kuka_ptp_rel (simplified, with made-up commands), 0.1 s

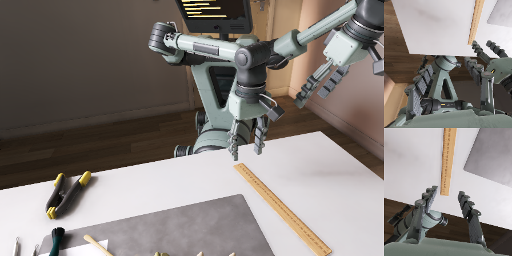R joints 113 -12 -106 50 -60 90 -157, 584 155 92, -1 -1 -100, 57 -82 0, 56. L joints -33 135 38 77 149 -101 67, 506 299 219, -23 -32 -92, 76 -65 4, 82. Torso joints 185. Camera 1100 192 476, -81 -29 -52, -29 95 -7

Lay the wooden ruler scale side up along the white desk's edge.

R: PTP_REL {A1 -2.00, A2 -0.99, A3 -0.51, A4 -1.33, A5 -0.80, A6 -1.33, A7 -2.62}
L: PTP_REL {A1 -1.22, A2 -1.08, A3 1.28, A4 -0.68, A5 -0.06, A6 -0.47, A7 2.56}
SET_torso({t1 0.8})
